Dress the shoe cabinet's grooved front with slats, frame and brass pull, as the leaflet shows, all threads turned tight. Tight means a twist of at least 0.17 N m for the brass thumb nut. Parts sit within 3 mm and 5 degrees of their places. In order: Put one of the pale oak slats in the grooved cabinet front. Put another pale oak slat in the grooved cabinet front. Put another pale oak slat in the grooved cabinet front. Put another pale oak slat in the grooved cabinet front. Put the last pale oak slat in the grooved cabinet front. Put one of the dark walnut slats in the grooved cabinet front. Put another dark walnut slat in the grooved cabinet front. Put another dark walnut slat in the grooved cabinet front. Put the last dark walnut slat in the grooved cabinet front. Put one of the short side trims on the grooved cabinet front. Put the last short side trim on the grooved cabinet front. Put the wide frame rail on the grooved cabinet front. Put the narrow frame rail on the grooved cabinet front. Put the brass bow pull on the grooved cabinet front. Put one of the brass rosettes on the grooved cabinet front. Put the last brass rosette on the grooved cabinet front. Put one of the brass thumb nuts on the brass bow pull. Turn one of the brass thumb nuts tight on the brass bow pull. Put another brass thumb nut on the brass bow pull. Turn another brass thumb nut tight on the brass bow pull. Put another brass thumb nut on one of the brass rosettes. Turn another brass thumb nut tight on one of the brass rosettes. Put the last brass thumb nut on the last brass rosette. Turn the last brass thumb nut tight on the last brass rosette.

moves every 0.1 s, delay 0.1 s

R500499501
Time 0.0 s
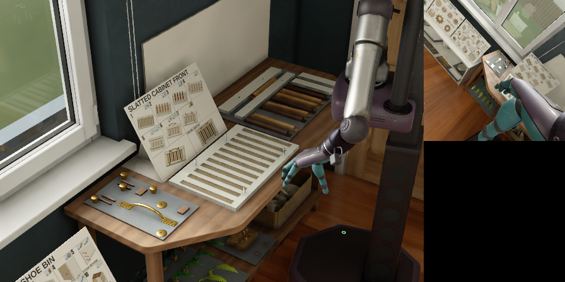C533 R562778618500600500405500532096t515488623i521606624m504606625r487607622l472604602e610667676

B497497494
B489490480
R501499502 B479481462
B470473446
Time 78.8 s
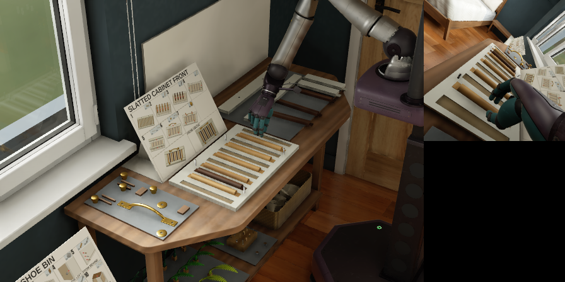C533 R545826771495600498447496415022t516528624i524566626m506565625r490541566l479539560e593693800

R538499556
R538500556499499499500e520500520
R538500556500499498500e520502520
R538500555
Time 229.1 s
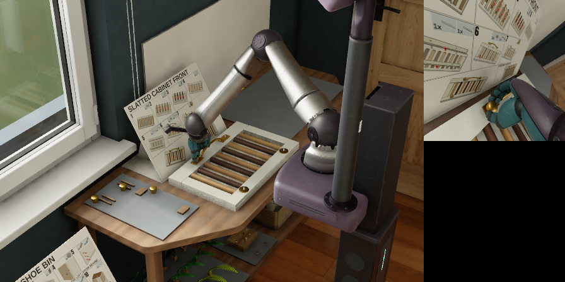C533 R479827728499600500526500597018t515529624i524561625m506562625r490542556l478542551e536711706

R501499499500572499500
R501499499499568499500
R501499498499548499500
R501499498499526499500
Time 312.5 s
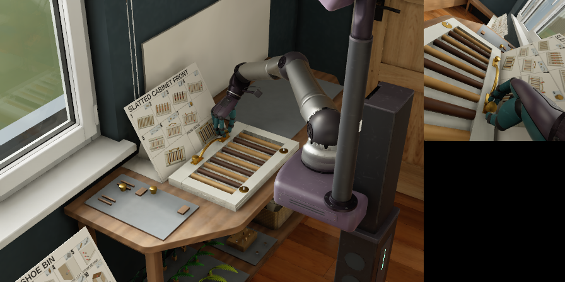C533 R507827769500600500427500432020t515526624i524561626m507562626r490540566l478539560e562735722

Rt501512497i498492497m499493497l501500497
Rt501512497i498490497m500492497r500500497
Rr500500497l501500497
hold
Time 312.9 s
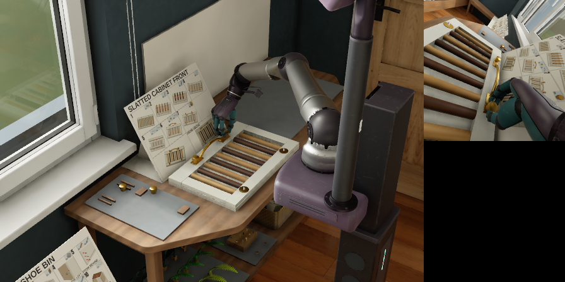C533 R507827769500600500427500432018t515528624i524560626m506561625r490540562l479539556e562735722

R501499500500508500500i499491497r500500497l500500498
R501499500501527500500l500500498
R500499500501548500500
R501499500501563500500r500501498l500501498e533445494
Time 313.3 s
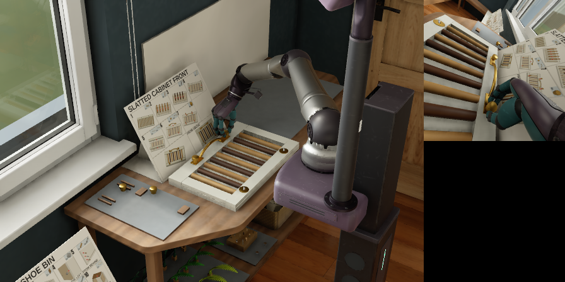C533 R507827769500600500413500451017t514528624i525559626m506561625r490540559l479539554e567728722

R501499500500570500500
R501499500500573500500
R502499500500573500500i498493498m500494498r499501499l500501499
R502499499501573500500
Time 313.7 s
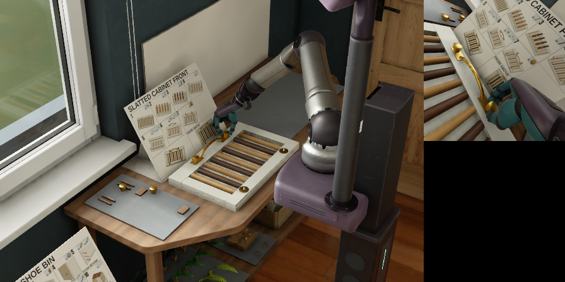C533 R507827769500600499408501539017t514527624i525559626m506561626r490541557l478541552e573712718

R502499499501572500500
R502499498501568500500r500501499l500501499e444474479
R502499498501563500500
R501499499501560500500e438492478
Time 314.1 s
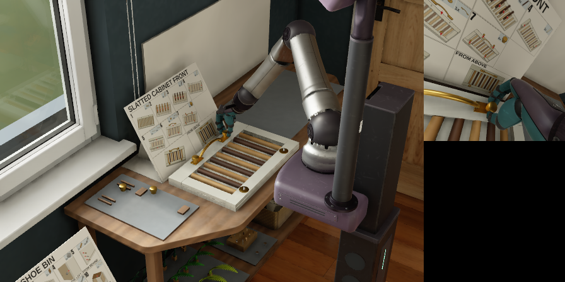C533 R507827769499600499454500589017t514528624i525559626m507561626r490542556l478542551e558702712

R501499499501560499500t503511497r500501499e451502484
R501499499500561499500t503512497
R500499498500565499500
R500499498499569499500
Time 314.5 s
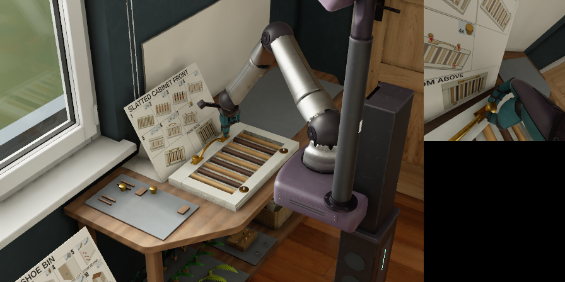C533 R507827770500600501532499595018t515527624i525559626m507560626r490543556l478542551e544704708

R499499497499571500500
R499499497499572500500
R499500498500572500500
R498500498499565500500t502508498i499495498m500496498
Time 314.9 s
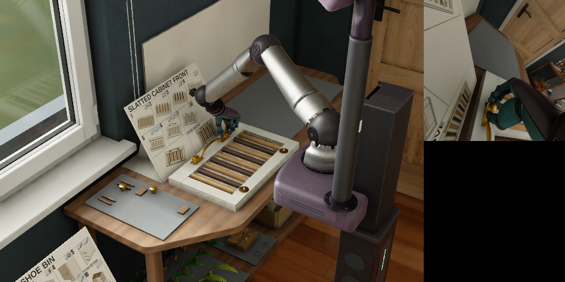C533 R508827769500600501592499540018t514527624i525559626m507560626r490543556l478542551e536718709

R498499498499544500500t500502500i500499500m500499500
Rt500498500i500502500m500501500
R499499499500505500500t500496500i500503500m500503500
R499500499500493501500t500494500i500508499m500508499r500500501l500500501
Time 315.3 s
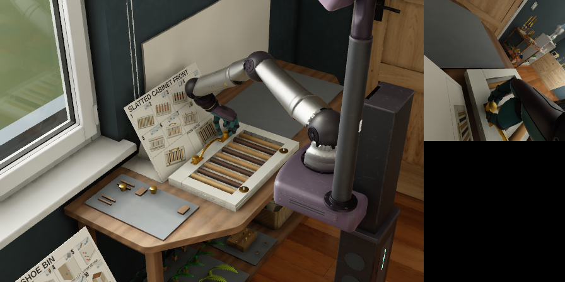C533 R507827769501600500599499514023t514525624i525562626m507564626r490543556l478542551e534729710

R500500499500471501500t501496500i500509499m500508499r500500503l500498504
R500499500500450500500t501501500i499508499m500505499r500497505l500499503
R501498500501435500500i499502500m500501500r500498506l500499504
R501499499501430500500r500499503e518449492
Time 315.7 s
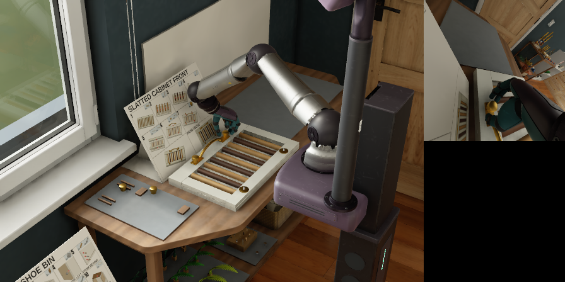C533 R507827769500600500583500555032t515524624i524571625m507570625r490540560l478541554e537717709

R501499499500429500500r500500502l501498504
R500499498500429500500m500499500r500500502
R500499498500431500500l501499503
R501500497499432500500r500500502e531481504
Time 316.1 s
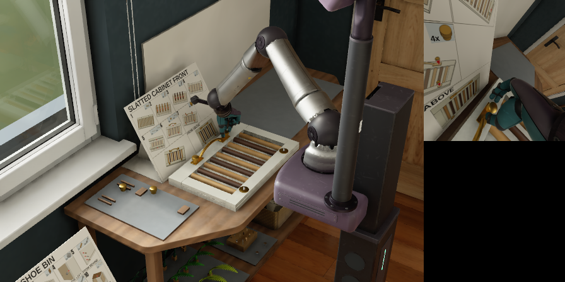C533 R507827770500600501517499599029t515524624i524569625m507569625r490540563l478539558e544704708

R501500497499433500500r500500502e549493515
R502500497499433500500r500500502
R502499498499431501500
R502499499500430501500
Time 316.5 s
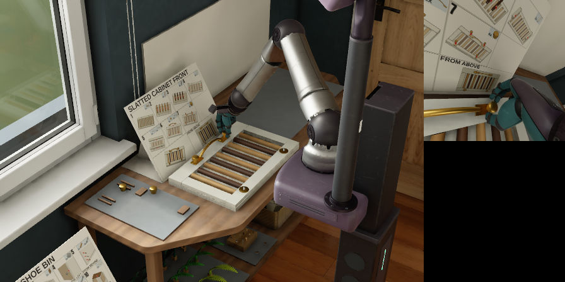C533 R506827769501600500443501582029t515524624i524569625m507569625r490540566l479539559e561703713

R502499500500429501500e548531520
R502499501500429501500
R502499502500428501500
R503499501500428501500t500505500i500496500m500495500
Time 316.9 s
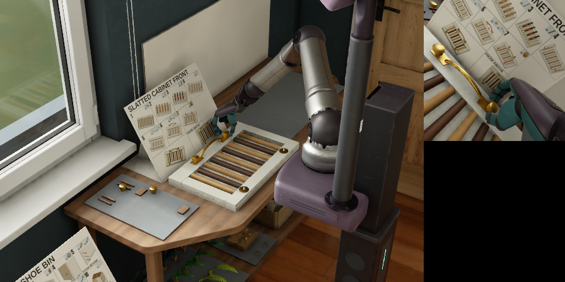C533 R506827769501600500401501514030t515524624i524569625m507569625r490540566l479539559e573714719

R503499501500429501500t500501500
R503499500500431500500t499500500i500495500m500495500
R502499500499449500500t500499500i500495500m500495500
R502500500499470500500t500499500i500495500m500495500
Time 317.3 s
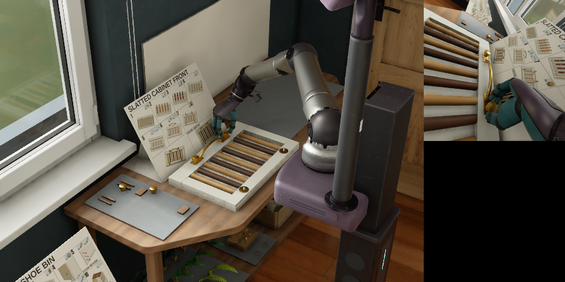C533 R507827769500600501420500440023t515525624i524564625m507563625r490540566l479539559e565731722

R501499500499488500500i500495500m500494500
R502499500500498500500i500495500m500500499
R501500500500518499500t500505499i499498499m499497498
R501500500501539499500t500509498i499497498m499496497r500500498l500500499
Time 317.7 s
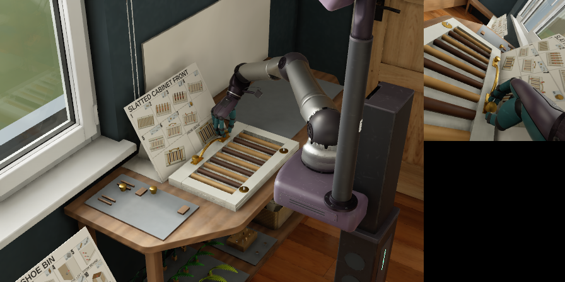C533 R507827769500600500424500435021t515525624i524560626m507561625r490540566l479539559e563734722

R501499500501557500500t501513497i498495498m499493498r500500497l501500497e533449497
R501498500501564500500
R501498500500567501500r500500497
R502498500500568500500r500500497l501500498
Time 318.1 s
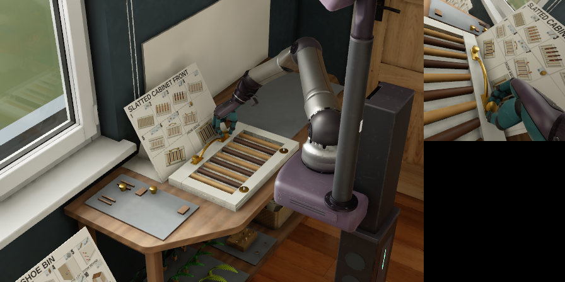C533 R507827769500600500400500506018t515527624i523560625m506560625r490540562l479539556e573717720

R502499499501568500500l501500498
R502499499501567500500r500500497l500500498
R502499499501567500500l500500498
R502499499501567500500e439475478
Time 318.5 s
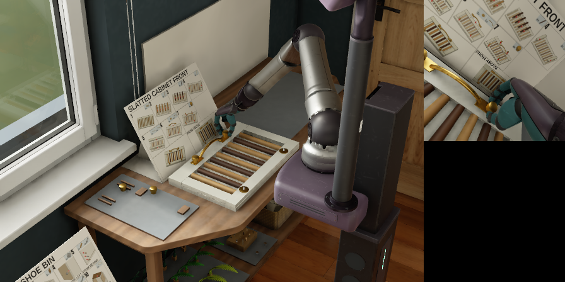C533 R507827769500600499432500574018t514527624i523560625m506560626r490540559l479539554e568706716

R502498499501565500500m500494497r500501498l500501498e426480472
R502498499501562499500e433491475
R501498499501562499500
R501498499500564499500r499501499l500501499
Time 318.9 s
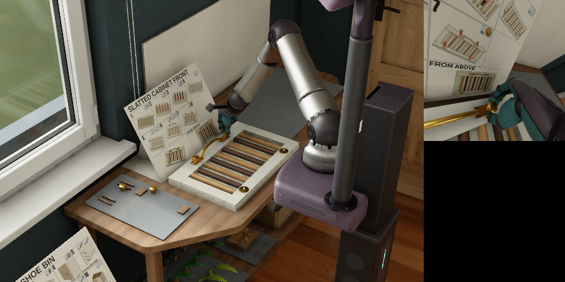C533 R507827770499600500488500599018t514527624i523560625m506560625r490541558l479540552e548702708

R501498498500566499500
R501499497499566499500
R501499496499553499500t505511498i500497499r500501499l500501499
R500499496499533499500
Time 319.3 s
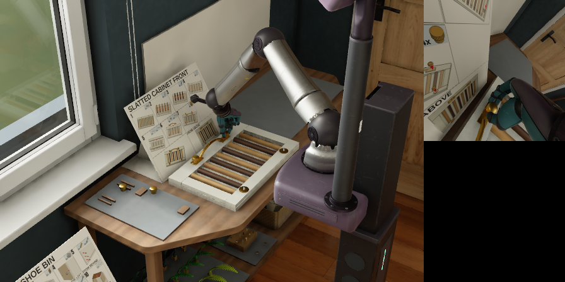C533 R507827770500600500557500582018t511527624i523559625m506561625r490542557l478541551e539709707

hold
hold
R500499498500502500500t506509498i498495498m500492497r500501499
hold
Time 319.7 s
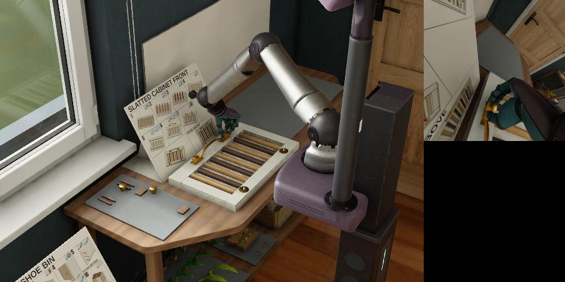C533 R507827769500600500567500574018t514528624i524561625m506562626r490543556l478542551e538711708

hold
Rt503506499i499496499m500494498
R500499498500500500500t500502500i500499500m500498500
R499499498500499500500t499499500i500501500m500501500
R499499499500494500500t500497500i500503500m500503500
R499500499500477500500t500495500i500504500m500505500
R500499500500461500500t500496500m500503500
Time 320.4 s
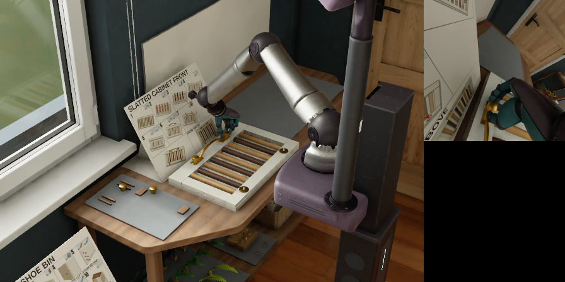C533 R507827769501600500561500580024t514526624i524564626m506566626r490543556l478542551e538710707

R501499499500464500500t500499500i500502500m500502499
Ri500503500m500502499r500498504l500499501
Rt501501500l501498505
Rt501506500i500494500m500495500r500498510l501497509
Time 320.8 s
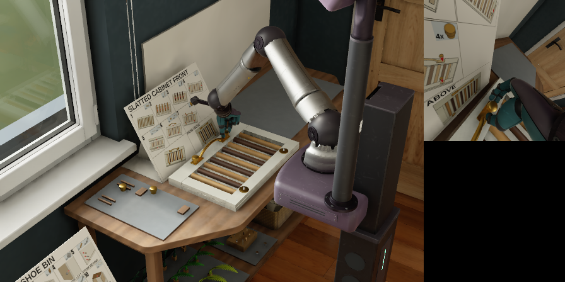C533 R507827769501600500533500594029t514524624i524568626m506568625r490541558l478541552e541705707

Ri500494500m500495500
Ri499494500m500495500
Rt500499500i499494500m500499500
Rt500505499i499496499m500497499
Rt502517495i499491497m500491496r500500498l500501498
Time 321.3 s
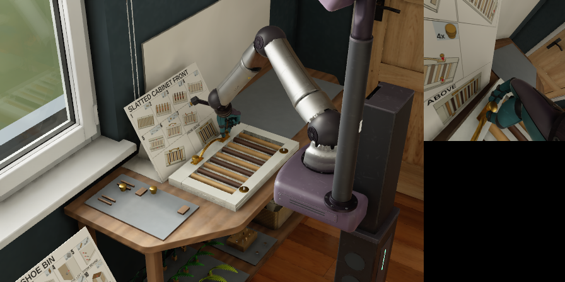C533 R507827769501600500533500594020t515528624i524561626m506564626r490540566l479539560e541705707

R501500498t502523492i498489495m499489495r500500497l501500497
hold
R501499499500502500500t502522493i498489496m499489496r500500497l501501497
R501499499500512500500t502522493i498488496r500500497l501500497
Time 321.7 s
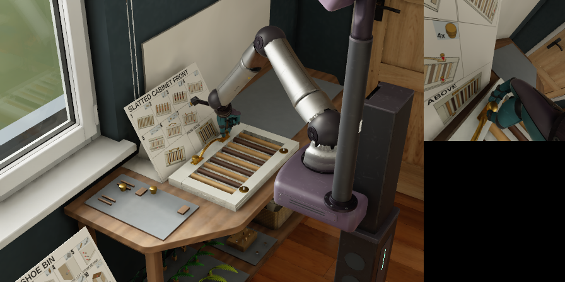C533 R507827769500600500534500594017t515530624i524561625m506563625r490540562l479539556e541705707

R501499499500524500500t503525491i498486495m500487495
R501499499500534500500t503528489i497485495m500485494r500500497l500500498
R501499499500538500500t505529488i497485494m499484493l500500498
R501499499500539500500r500501497
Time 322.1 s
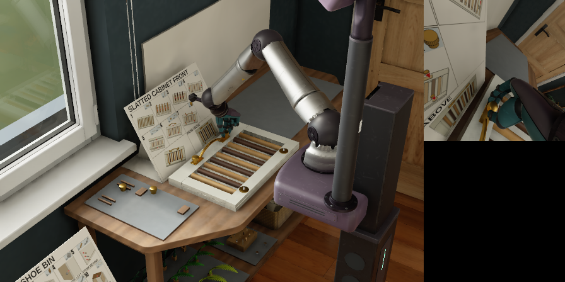C533 R506827769500600500566499576015t511531624i525559625m506564626r490540559l479539553e538710707

R502499499500539500500t509529488l500501498
R502499498500539500500
R502499498500539500500t510529488i496487495m500483492r499501498
R502499498500539500500
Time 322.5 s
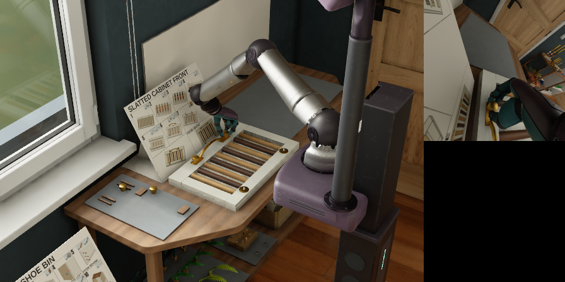C533 R507827770500600501589499545014t509532623i525558625m505564626r490541557l479540552e535720709

R502499498500537500500t512529489l500501499
R502499497499526500500
Rt515529488r500502499
hold
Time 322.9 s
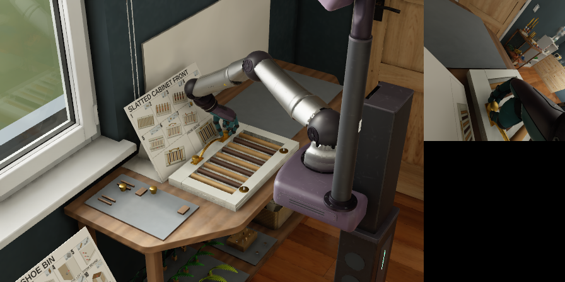C533 R507827770500600500599500514014t508532623i525558625m505564626r490542556l478541551e533729710

R501499497500502500500
Rt517529488i496486494l500501500
hold
R501499497500499500500t510515496i498493498m500491497
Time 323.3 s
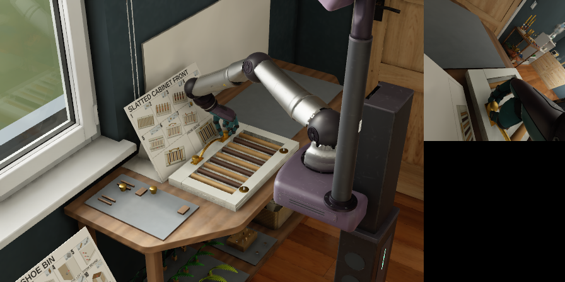C533 R507827770500600500599499513014t508532623i524558625m505564626r490543556l478542551e533729710

R501499497500497500500t499500500i501500500m500499500l500499500
R501499497500494500500t500498500i500502500m500502500
R501499497500492500500t500496500i500504500m500504500
R501499498500493500500t502494500i500508500m500507500r500499502l501499502
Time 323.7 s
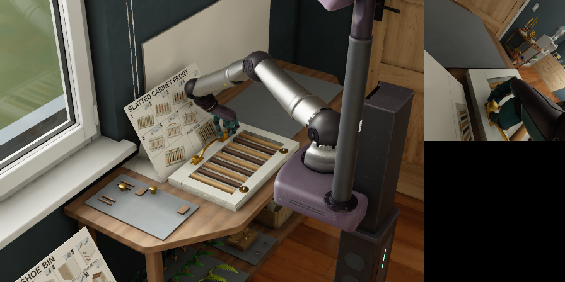C533 R507827769501600500598499518020t508529624i526562626m505566626r490543556l478541551e533727710

Rt505495500i500508499m501505499r500497504l501498505
R500499500500498501500t505497500i498507499m501501499r500499505l501499504
Rt505500501i498502500r500497505
Rr500499506l500500502
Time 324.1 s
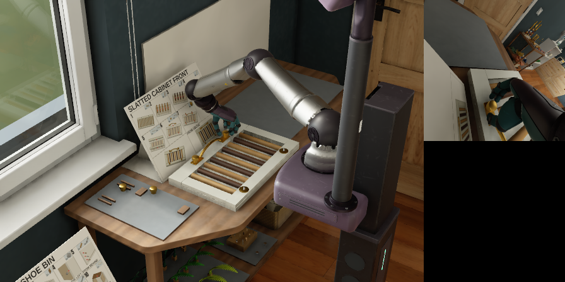C533 R507827769500600500598500522030t513524624i524570625m506569625r490540561l478540555e534726710

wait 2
Rr500500502l501500502
R501499500r500500501
R502500500
Rl500500502
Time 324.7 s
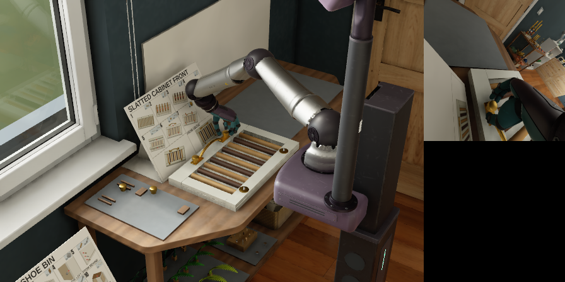C533 R507827769500600500598500522029t514525625i524569625m506569625r490540566l479539558e534726710

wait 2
Rt501499500
R500499499
R500496499
R500487499500499500500
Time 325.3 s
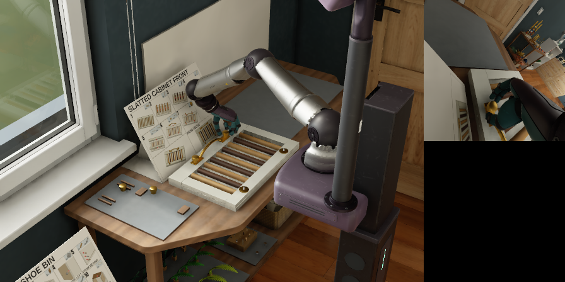C533 R507827769500600500598500522030t515524625i524569625m506569625r490540566l478539559e534726710

R499477496500498500500t500499500i500501500m500501500
R493472488500493500500
R486474477500486500500e496463486
R479482468500481500500i500501500
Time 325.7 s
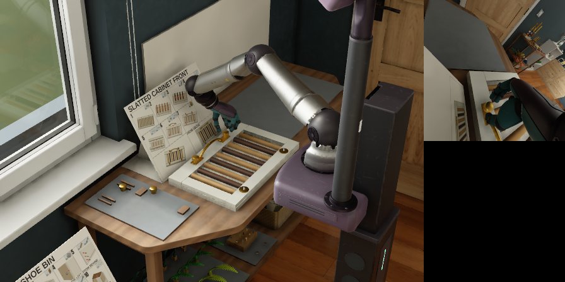C533 R506821768500600500596500526031t515524625i524570625m506570625r490540566l478539559e535718708

R477491463500478500500
R476497461500477500500
R476499461500476500500
R475499461500476500500
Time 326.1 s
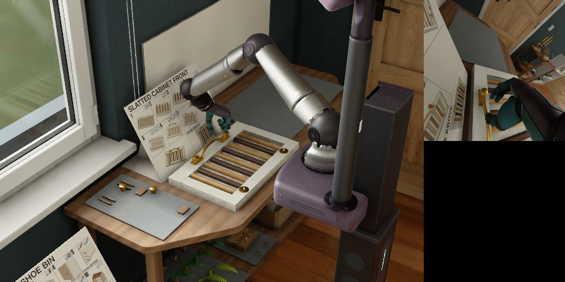C533 R497818754500600500585500553032t515523625i524570625m506570625r490540566l478539559e532708702

R476499461500476500500
R475499461500476500500
R476499461500476500500
R475499461500476500500
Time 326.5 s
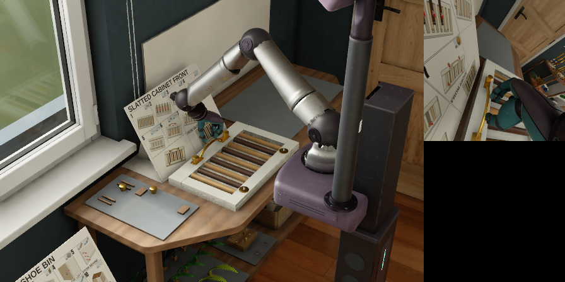C533 R490818743500600500570500572032t515523625i524570625m506570625r490540566l478539559e529702696

R476500461500477500500
R476500462500477500500
R476500462500476500500
R476499462500476500500
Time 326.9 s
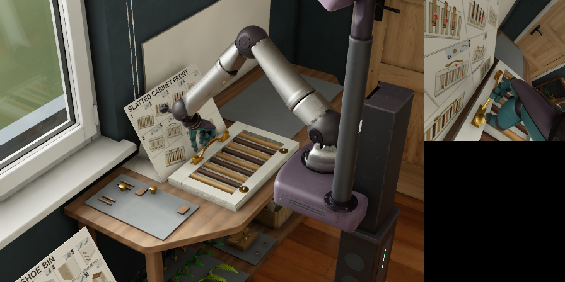C533 R481818730500600500548499588032t515523625i524570625m506570625r490540566l478539559e525698691

R475499461500476500500
R475499461500476500500
R476499462500477500500
R476499462499477500500
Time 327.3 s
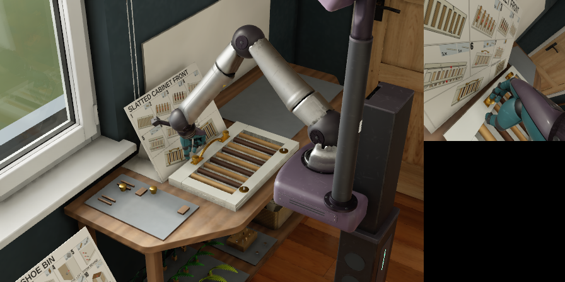C533 R473818717500600501521499598032t515523625i524570625m506570625r490540566l478539559e522695686

R476500462499477500500
R476500462500476500500
R476500462500476501500
R475499464500476501500
